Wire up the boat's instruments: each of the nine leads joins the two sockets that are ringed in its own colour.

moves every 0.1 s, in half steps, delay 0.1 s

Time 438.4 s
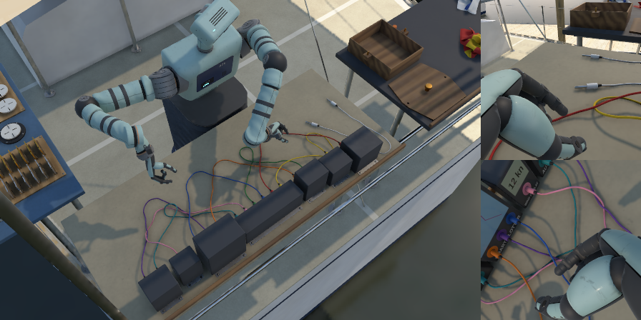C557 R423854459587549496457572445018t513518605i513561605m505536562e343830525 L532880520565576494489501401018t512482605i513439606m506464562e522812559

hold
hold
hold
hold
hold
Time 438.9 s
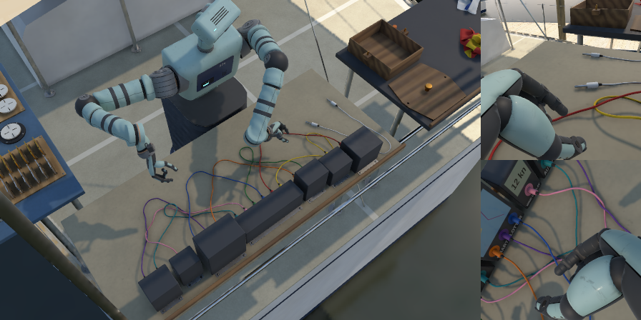C557 R425853460587550495456571444018t513518605i513561605m505536562e342830524 L534881521564576493489500401018t512482605i513439606m506464562e521812558

hold
hold
hold
L501496504500498500500
L504496505500484500500
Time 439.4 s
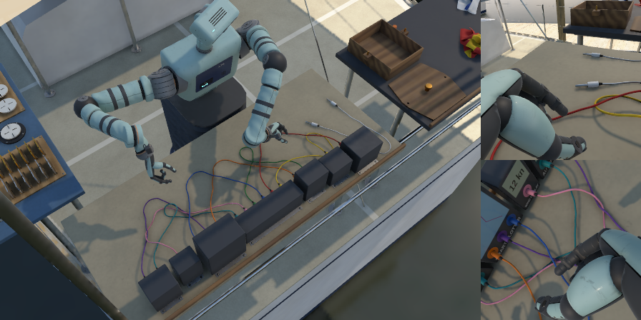C557 R425853460587550495456571445018t513518605i513561605m505536562e342830524 L534881520564576493489500401018t512482605i513439606m506464562e521812558

L511494509500470500500
L519494513501464502500
L521496514499462502500
L521496514498462501500
L523496514500462500500
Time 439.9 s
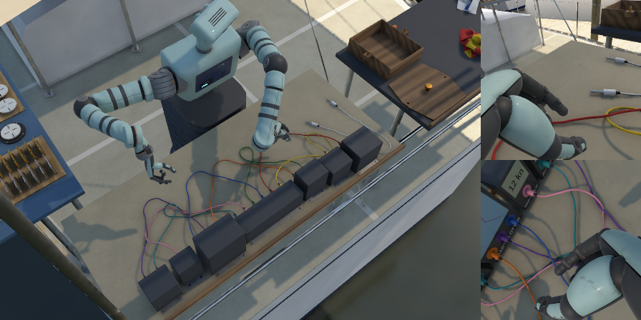C557 R424853460587550495456571445018t513518605i513561605m505536562e342830524 L537880523563577510515500401018t512482605i513439606m506464562e523815558

L523496514501462502500
L524496516499462502500
L526498517498464501500
L526498517500464500500
L526498517500464500500
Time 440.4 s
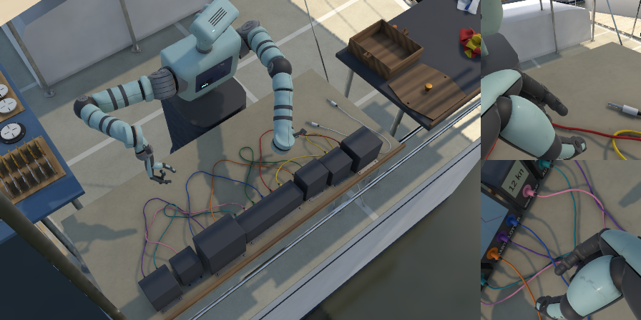C557 R424853460587550495456571445018t513518605i513561605m505536562e342830524 L543880526555578532550500413018t512482605i513439606m506464562e527820558

L527498519498462501500
L529500520498462501500
L529500520498464501500
L527500521498464501500
L526500523498462501500e521512506
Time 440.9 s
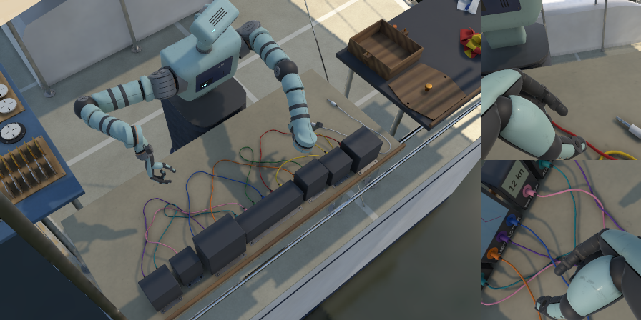C557 R424853460587550495456571445018t513518605i513561605m505536562e342830524 L550880531540578548577500436018t512482605i513439606m506464562e534824559

L529502525498462501500
L526502523498464501500
L528504523498464501500
L528504523500462500500
L528504523500462500500
